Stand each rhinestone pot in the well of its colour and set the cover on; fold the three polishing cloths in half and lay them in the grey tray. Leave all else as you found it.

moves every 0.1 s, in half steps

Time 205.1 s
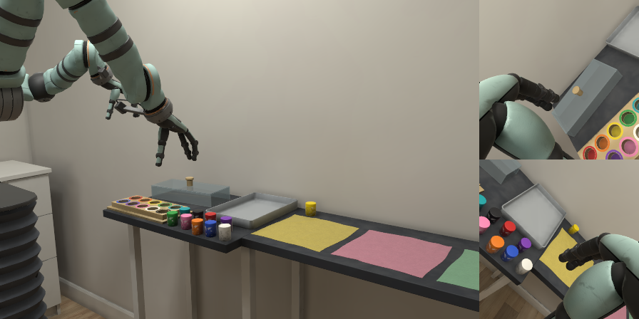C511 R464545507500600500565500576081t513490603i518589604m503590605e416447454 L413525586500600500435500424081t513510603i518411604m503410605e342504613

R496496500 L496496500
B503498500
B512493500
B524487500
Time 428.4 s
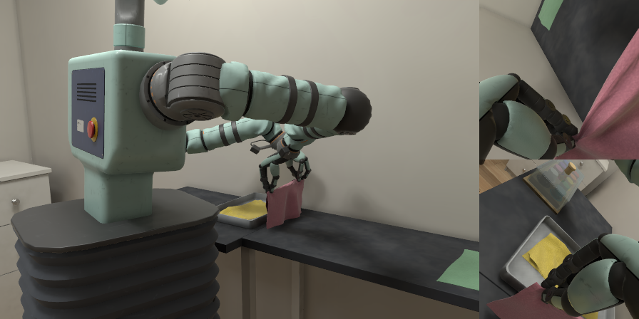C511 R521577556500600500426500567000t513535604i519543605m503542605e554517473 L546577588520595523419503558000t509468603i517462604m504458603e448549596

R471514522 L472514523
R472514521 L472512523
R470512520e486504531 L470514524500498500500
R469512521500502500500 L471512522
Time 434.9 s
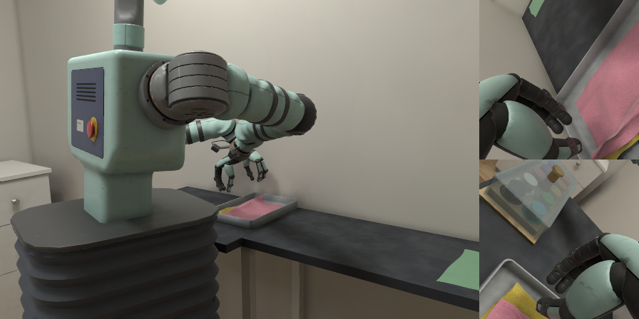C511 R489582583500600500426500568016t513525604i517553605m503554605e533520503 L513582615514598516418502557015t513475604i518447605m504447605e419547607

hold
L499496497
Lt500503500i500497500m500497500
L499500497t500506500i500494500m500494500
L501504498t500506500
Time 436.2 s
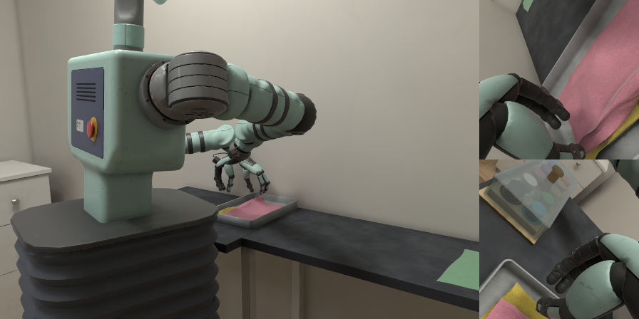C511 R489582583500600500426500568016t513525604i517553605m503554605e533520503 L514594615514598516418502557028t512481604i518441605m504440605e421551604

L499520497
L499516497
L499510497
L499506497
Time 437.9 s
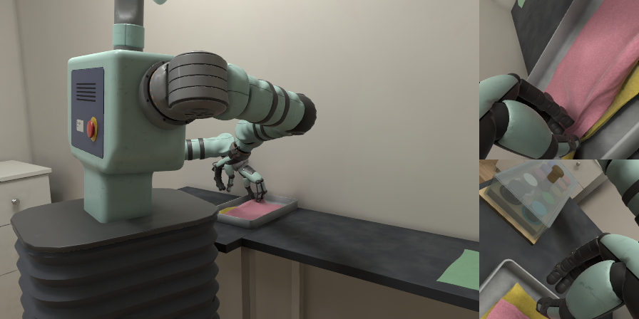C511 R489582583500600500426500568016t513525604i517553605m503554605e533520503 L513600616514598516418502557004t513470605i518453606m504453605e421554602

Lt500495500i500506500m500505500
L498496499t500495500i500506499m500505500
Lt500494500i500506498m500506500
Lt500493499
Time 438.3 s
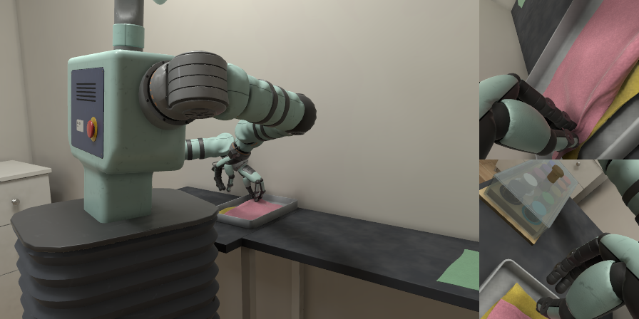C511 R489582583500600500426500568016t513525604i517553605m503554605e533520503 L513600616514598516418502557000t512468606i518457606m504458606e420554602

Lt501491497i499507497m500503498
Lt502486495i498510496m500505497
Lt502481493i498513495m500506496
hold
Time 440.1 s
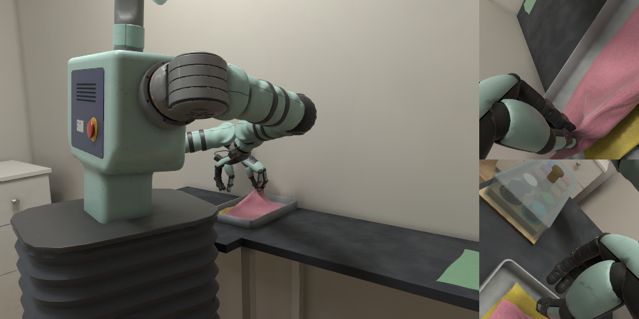C511 R489582583500600500426500568016t513525604i517553605m503554605e533520503 L516590612514598516418502557000t511468606i516458605m503459606e421551604

L506476485
L505480487
L503484490
L502486492
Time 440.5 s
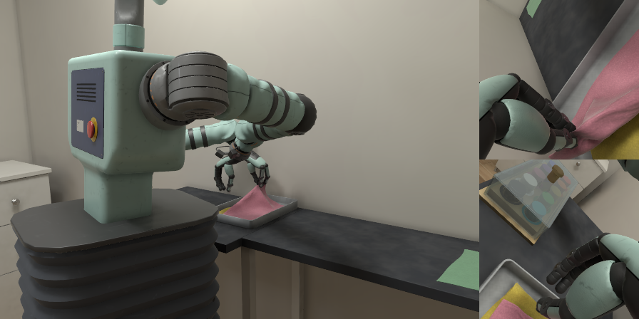C511 R489582583500600500426500568016t513525604i517553605m503554605e533520503 L517586610514598516418502557000t511468606i516458605m503459606e422550605

L502488492
hold
hold
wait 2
R501502498t500494500i500506500m500506499 L499496497
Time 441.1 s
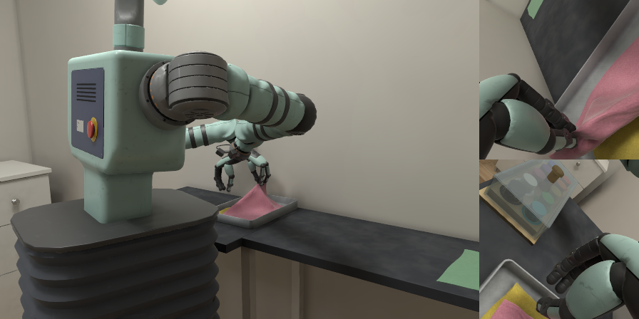C511 R489582583500600500426500568016t513525604i517553605m503554605e533520503 L517585609514598516418502557000t511468606i516458605m503459606e423549605

R503506499m500506499 L500494496
R504512500m500505500 L500492496
R506516501 L500492496
R506522501501498498500 L499490495
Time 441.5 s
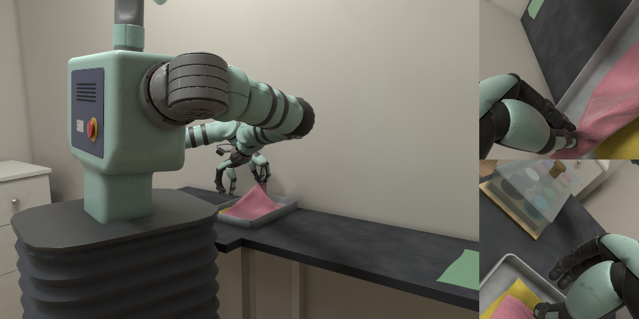C511 R490585584500600500426500568027t513520604i517559605m503559605e532523503 L518584609514598516418502557000t511468606i516458605m503459606e423549606

R508526502 L500490493
R510528503 L500488493
R508530502 L499484490501500498500
R506528501 L499484490
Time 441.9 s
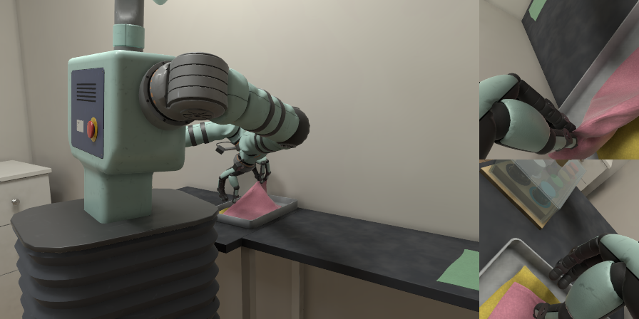C511 R492592585500600500426500567027t513520604i517559605m503560605e529528504 L517582608514598516418502557000t511468606i516458605m503459606e422548606

R503524499 L498488492
R499520497 L500490493
R499516497
R499510497
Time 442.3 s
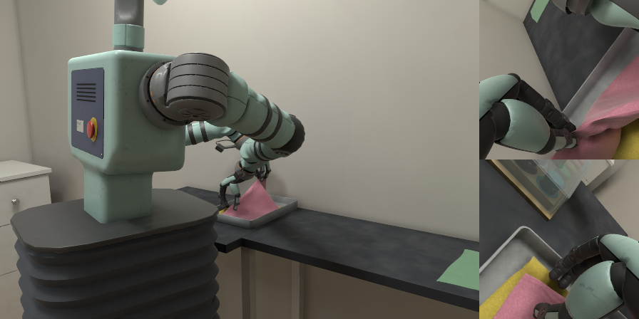C511 R492597585500600500426500567027t513520604i517559605m503560605e527532504 L517581607514598517418502557000t511468606i516458605m503459606e422548606

R499506497 L499496497
R499502497
hold
hold
R499498497t500504500i500496500m500495500
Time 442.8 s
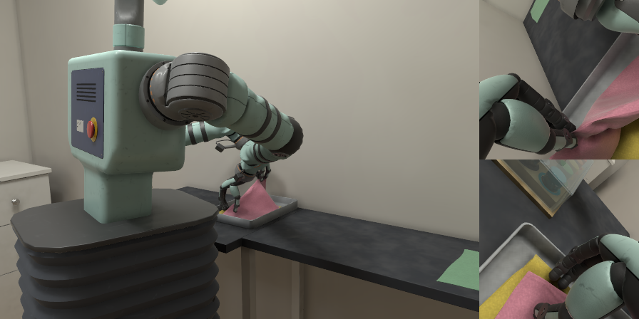C511 R492599585500600500426500567027t513520604i517559605m503560605e526533504 L517581607514598517418502557000t511468606i516458605m503459606e422548606

R499500497499502502500
R499500497t500504500i500496500m500495500
R499500497t500504500i500496500m500495500
Ri500496500m500495500
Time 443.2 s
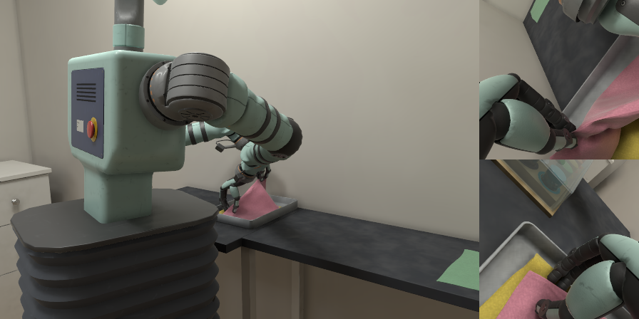C511 R493600585500600499426500568019t513523604i517555605m503555605e526533504 L517581607514598517418502557000t511468606i516458605m503459606e422548606

Rt500503500i500496500m500495500
Rt500503500i500496500m500495500
Rt500503500i500496500m500495500
Rt500503500i500496500m500495500
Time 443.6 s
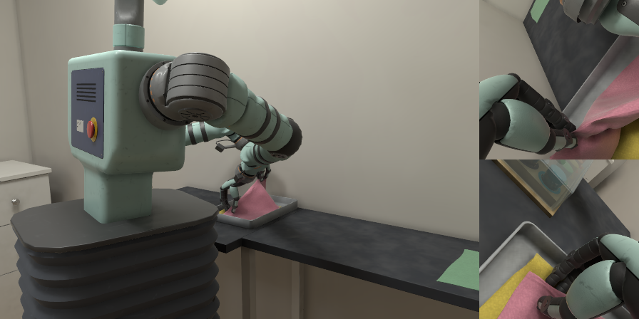C511 R492600585500600499426500568009t513527604i517550605m503548605e526533504 L517581607514598517418502557000t511468606i516458605m503459606e422548606

Rt500503500i500495500m500494500
Rt500504500i500495500m500494500
Ri500495500m500494499
Rt500504500i500495499m500495499
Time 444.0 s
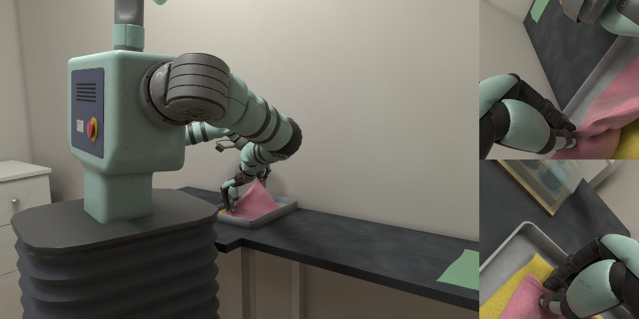C511 R492600585500600499426500568000t513531604i517545606m503541606e526533504 L517581607514598517418502557000t511468606i516458605m503459606e422548606

Rt500504500i500495499m500497500
Rt500505500i500495499
Rt500506500
Rt500505498i500497499m501496498
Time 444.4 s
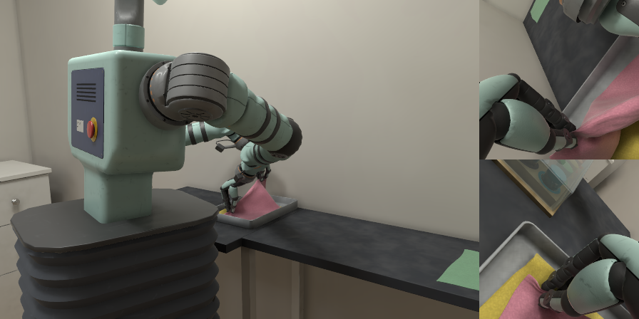C511 R492600585500600499426500568000t513531605i518543606m503540607e526533504 L517581607514598517418502557000t511468606i516458605m503459606e422548606

Rt501512496i499493497m501495497
Rt501517494i499490496m501493496
Rt501519493i499490496m501493496
hold
hold
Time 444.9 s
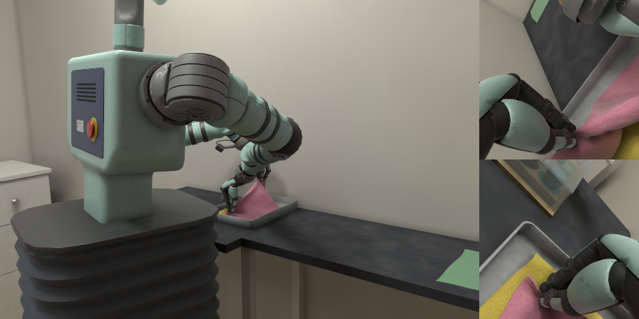C511 R492600585500600499426500568000t513531605i519539605m503540606e526533504 L517581607514598517418502557000t511468606i516458605m503459606e422548606

hold
R501492494
R502486492t502520493i497491496m501492496 L502494497
R506480490t502521492 L503492495
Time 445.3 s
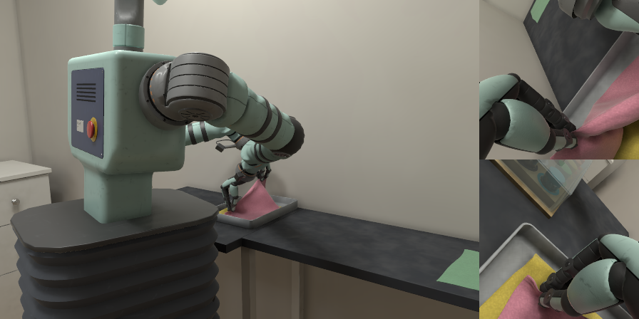C511 R493598585500600500426500568000t513531605i518540605m506540607e527532503 L518580607514598516418502557000t511468606i516458605m503459606e422548606

R508476486e520482493 L506492494
R511472481i498490495e525478489 L507492492
R514466480e527478486 L509490493
R514462480502498501500 L509490493
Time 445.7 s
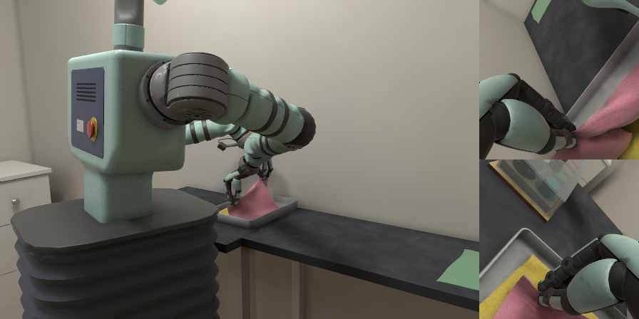C511 R496592581500600500426500568000t515531605i522539604m507540607e533528501 L520579606514598517418502557000t511468606i516458605m503459606e424547606

R515460479i495492496 L510490492
R515460479500500500500 L516484489501500503500
R516462477 L522480485502500501500
R519464476i497490495 L527478481
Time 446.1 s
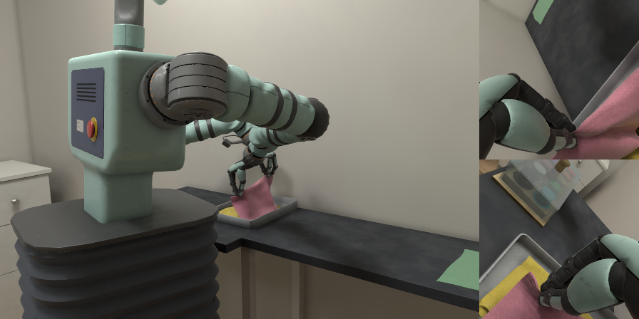C511 R500584577500600501426500567000t514532605i518540605m507540607e539522496 L524576604514598517418501557000t511468606i516458605m503459606e428546607

R520466477 L531478479505502496500
R521468475 L527482478506502494500
R522468474i496490496 L520486482506500494500
R520470477i496491496 L516488484505500496500
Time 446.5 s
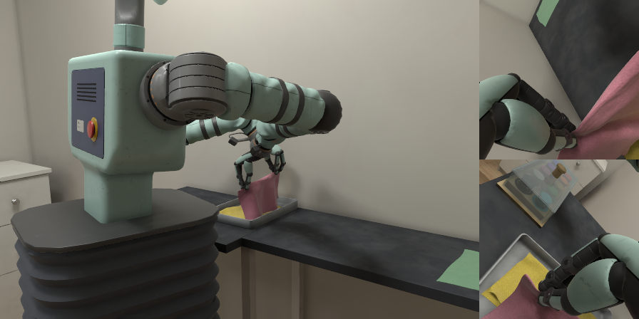C511 R505577572500600501426499567000t514532605i521539605m507540607e545518491 L529573600517596521419502558000t511468606i516458605m503459606e433546606

R518474481 L513490486504500498500
R516478481 L511490490504500498500
R516480481 L510492492504500498500
R512484484i498490495 L507492492502500497500
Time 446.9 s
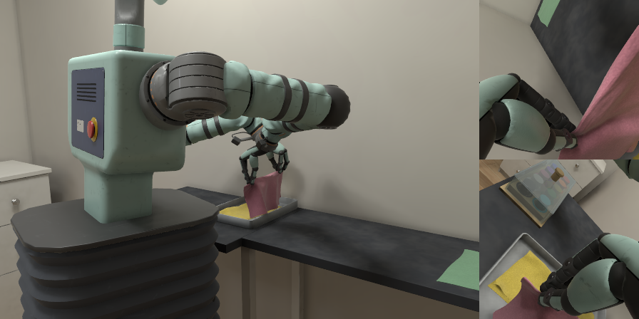C511 R508573569500600501426499567000t514532605i518540605m507540607e548515487 L532572598519596523419502558000t511468606i516458605m503459606e435546605

R510486487 L504494493
R506488490 L503496495501500498500
R504490493 L503494495
hold
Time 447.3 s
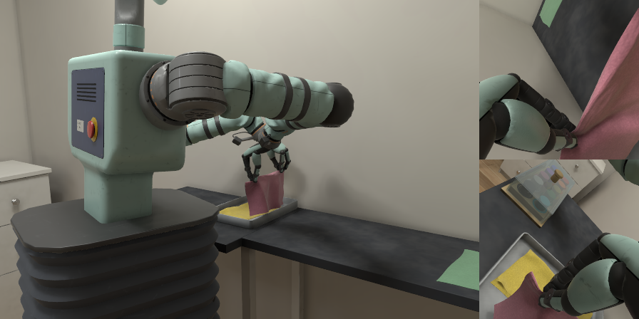C511 R510572568500600500426499567000t513531605i515541605m506540607e549514485 L533572598520595523419503558000t511467606i516458605m503459606e436546605

hold
hold
L498498499
hold
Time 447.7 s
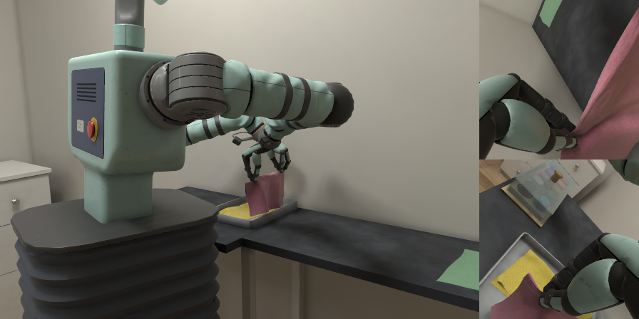C511 R510572568500600500426500567000t513531605i515540605m506540607e549514485 L533572598520595523419503558000t511467605i516458605m503459606e436546605

hold
hold
hold
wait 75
R499502495e499496502 L499502497
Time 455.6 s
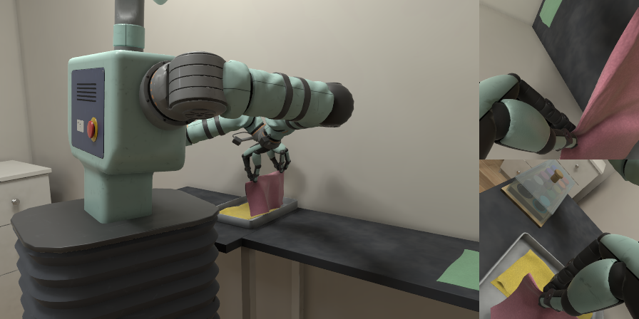C511 R510572568500600500426499567000t513531605i515540605m506540607e549514485 L533572598520595523419503558000t511467605i516458605m503459606e436546605

R499508495e499500502 L501508498
R499514497 L501514498
R498520496 L500520500503500499500
R496524500 L495524504
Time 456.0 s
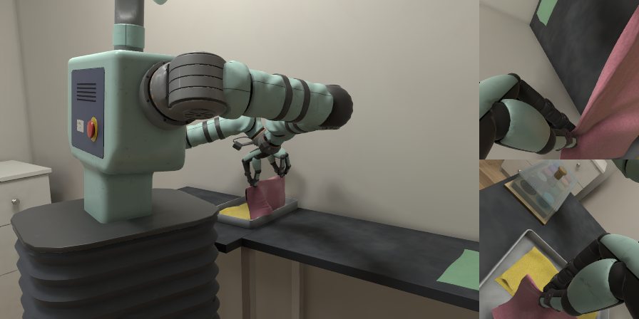C511 R510576567500600500426500567000t513531605i515540605m506540607e549515485 L533576598520595524419502558000t511467605i516458605m503459606e435547604

R491526504499500497500 L490524508e493518489
R483522509 L486522512
R479518513500500500500 L482518515
R476518514 L478516517t503479492
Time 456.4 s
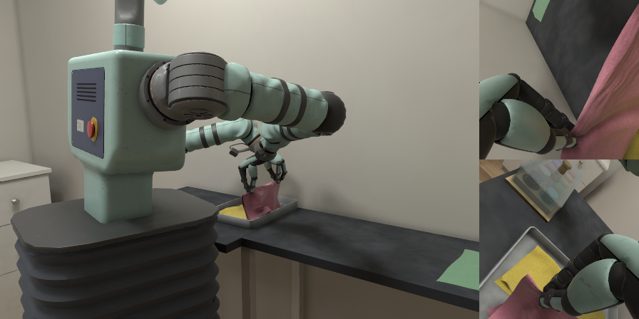C511 R507581570500600500426500567000t513531605i515541605m506540607e546519488 L530581601520595524419503558000t511467605i516458605m503459606e432550602

R477518512 L479518516
R479518513 L479518516
R480520514 L481518517
R481522512 L482520515
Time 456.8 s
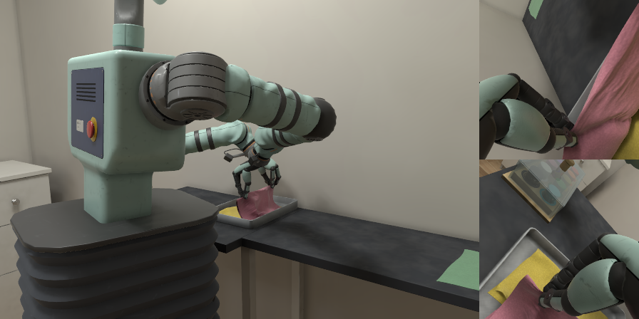C511 R502586574500600500426500567000t513531605i515541605m506540607e542522493 L525586604520595524419503558000t512466605i516457606m503460606e428552602

R480520511 L482520515
R480520511 L482520515499500502500
R481520512 L481520517
R479520513 L481520517498500503500
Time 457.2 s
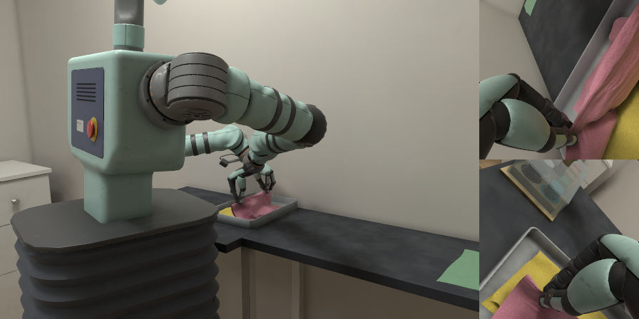C511 R498591577500600500426500567000t513531605i515541605m506540607e538526496 L521591608519595523419502558000t513466605i516457606m503460605e424553602

R479520513 L482518515494500506500
R481520512 L484518516493500508500
R482518510 L484518516494500506500
R481516509 L485512514495500504500
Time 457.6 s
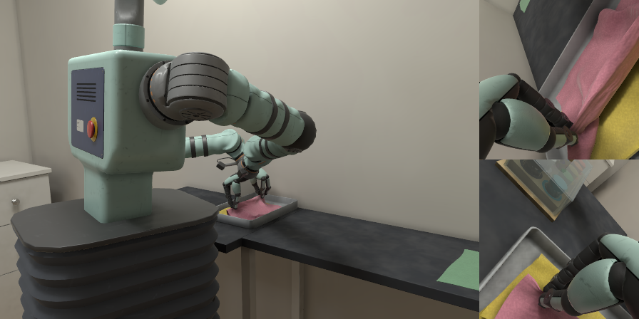C511 R495595580500600500426500567000t513531605i515540605m506540607e533529500 L518596611515597518419502558000t513466605i516457606m503461605e423553603

R482512508 L484510511496500502500
R484508507 L485508510
R484506507 L487504511499500502500
R487504506 L489502510
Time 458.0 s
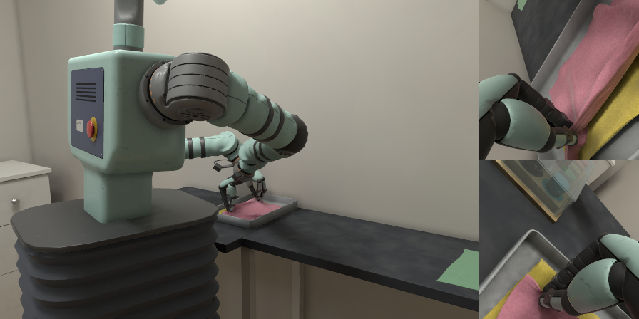C511 R491598583500600500426500567000t513531605i515540605m506540607e529532502 L515598614514598516419502558000t513466605i516457606m503461605e421553603

R490502506 L491500507
R492500502 L493500505
R493500500
L497496501
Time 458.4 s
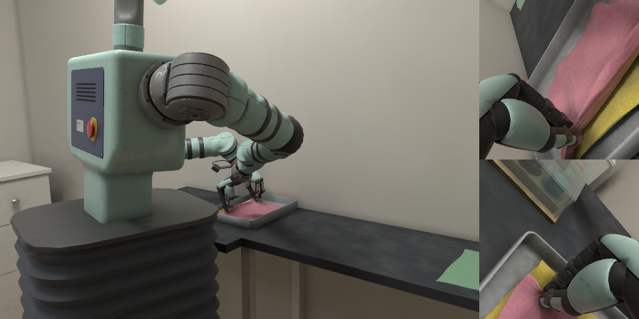C511 R490599584500600500426500567000t513531605i515540605m506540607e526532504 L513599615513598516419501558000t513466605i516457606m503461605e420553603

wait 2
L501496498
Lt502481492
Rt501515495i502494498m497497497 Lt501487495i500510496m500500499
Rt500503498i502503500m497505499 Lt500499498i501499499m500492500
Rt500495499i502511501m498511499 Lt500507499i501491500m500489500
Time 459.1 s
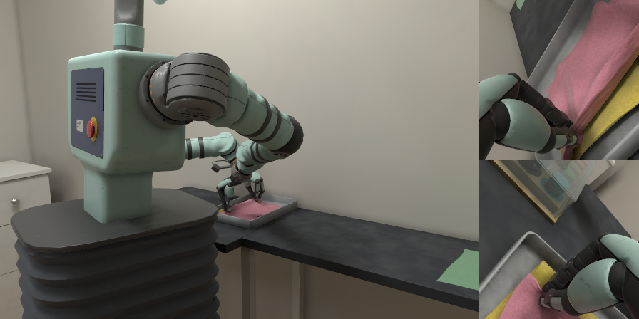C511 R490599584500600500426500567000t513532605i516542605m505541607e526532504 L513599615513598516419501558000t513466605i517456606m503460605e420553603

Rt500493499i501508499m499511498 Lt500509499i501488500m500487500
Ri501511499m500509499 Lt500509500i501491500
Ri501507500 Lt500505500i500496499m500496500
Rt500499500i500504500 Li500500499m500499501
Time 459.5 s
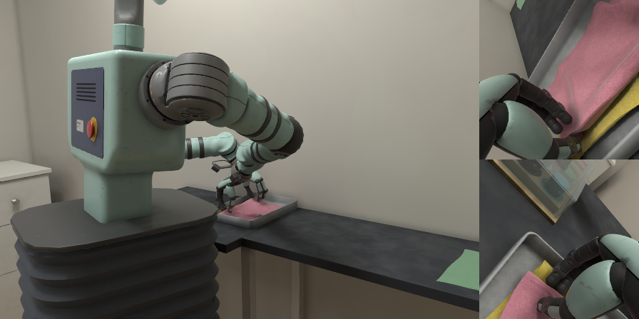C511 R490599584500600500426500567013t512526604i518551605m503552605e526532504 L513599615513598516419501558015t513474604i518446606m503447605e420553603

Li500501500
Lt500499500
hold
Rm500499500
R498496499 L498496499
R496496500 L497496501
